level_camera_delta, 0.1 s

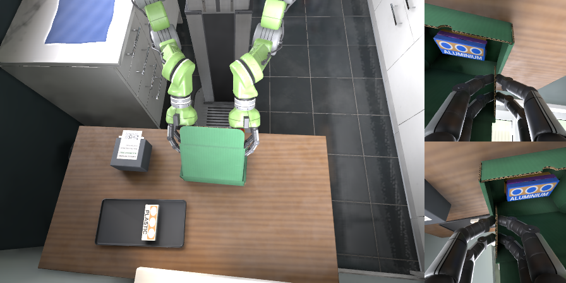R -156 733 256, -7 78 -63, 98 -7 -19, 0, tips 18 -4 146, 18 9 146, -18 8 147, -18 -5 146. L 38 734 240, -4 78 -63, 100 8 4, 0, tips 18 6 146, 18 -7 146, -18 -7 146, -18 6 146. Base. Camera 1717, -8 94 35, 100 8 0

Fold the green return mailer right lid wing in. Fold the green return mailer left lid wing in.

R499518510481496505500t500516491i500478489m500474485r500524486 L502516509480504499500t500484491i500523487m500522488r500478488 B500500500
